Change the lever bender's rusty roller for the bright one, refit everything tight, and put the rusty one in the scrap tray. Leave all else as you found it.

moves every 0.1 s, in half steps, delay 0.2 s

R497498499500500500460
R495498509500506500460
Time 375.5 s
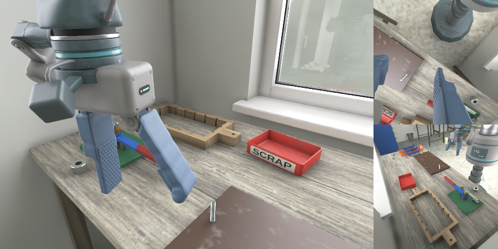C524 R475552311499600499408500540090e449402277

R490498526500518500460
R478496558500538500466
R465496591500558500500
R456496619500574500500
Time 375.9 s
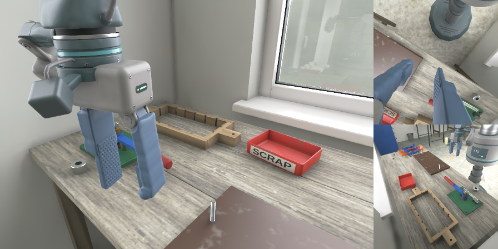C524 R473552316499600499414500551050e447403280

R453496630502580499500
R455496634503584500500
R457494634503584500500
R461494634502584501500
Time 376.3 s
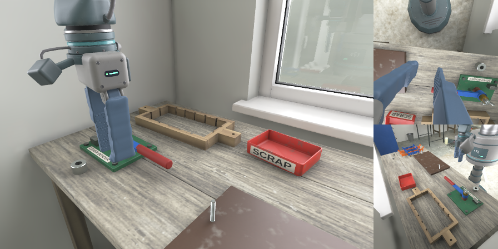C524 R465551341500600499452501588040e442409292

R464496636502584501500
R466496634502584500500
R468496632502584500500
R469496627502582500500
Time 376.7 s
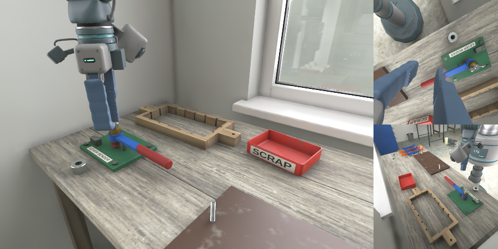C524 R458551368500600498509502600040e437419305

R471496621502580500500
R479496598502568499500
R487496568504548498500
R492496535503526500500
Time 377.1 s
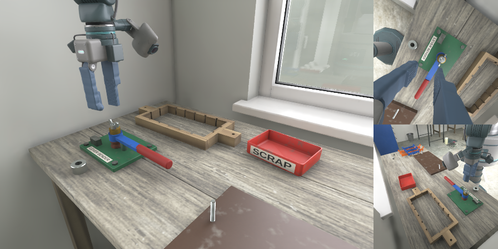C524 R453551393500600498559502581040e434432317

R497496513503510500500
hold
hold
hold
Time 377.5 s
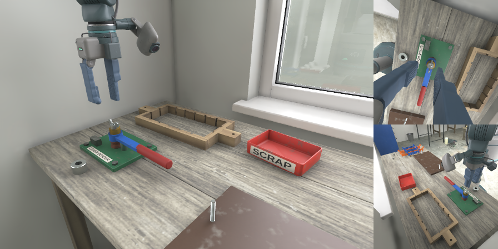C524 R452551398500600499568501573040e433435319

hold
hold
R502494496
hold
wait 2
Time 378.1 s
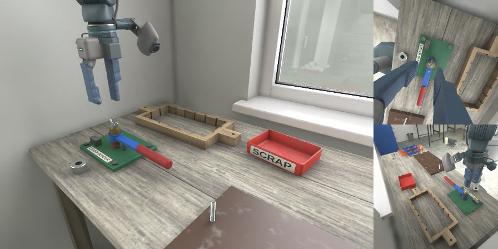C524 R452550397500600499568501574040e433434319

R502506496
R505518493
R506534492
R509546492
R506552492
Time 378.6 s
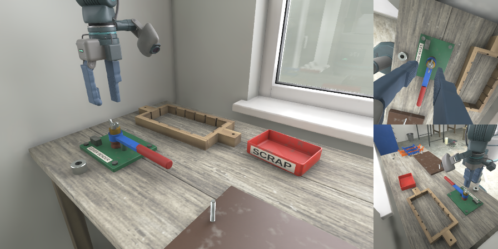C524 R452553397500600499568501574040e434436320

R502550493
R497540494
R496530493
R496520493
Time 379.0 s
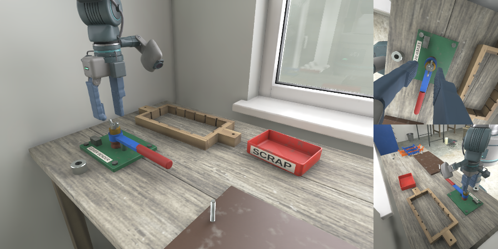C524 R453563396500600499568501574040e435441322

R497510494
hold
R500498497
R500498497
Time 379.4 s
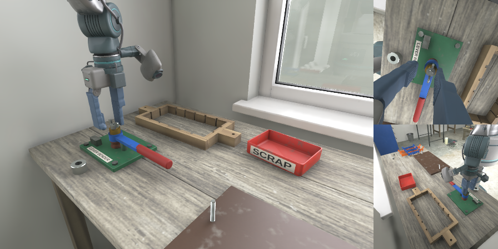C524 R452567395500600499568501574040e435443323

hold
hold
R501498499500500500460
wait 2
R500496497
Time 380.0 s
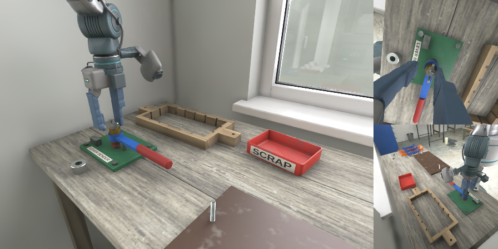C524 R453568395500600499568501574026e435443323

hold
hold
R501494501500494500500
R500494503500484500500
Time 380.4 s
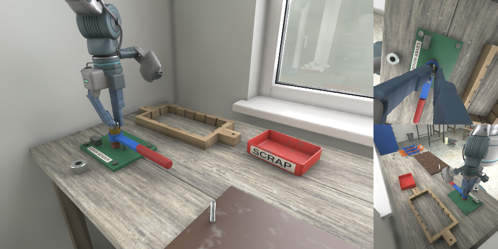C524 R452568395500600500568500573011e435442323

R498494504499464501500
R495494504498442501500
R494494505498422501500
R492494502500406500500
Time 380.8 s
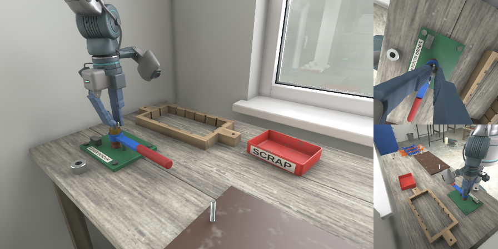C524 R452568395500600500551500586011e435443323

R490494502500400500500
R489494498500398500500
R492494496498410500500
R492494497498430500500
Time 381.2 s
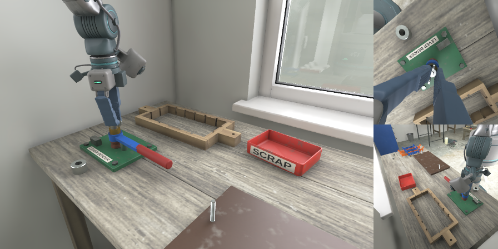C524 R450568396500600500488500599011e434442323

R495494496498456499500
hold
R499494497498494499500
hold
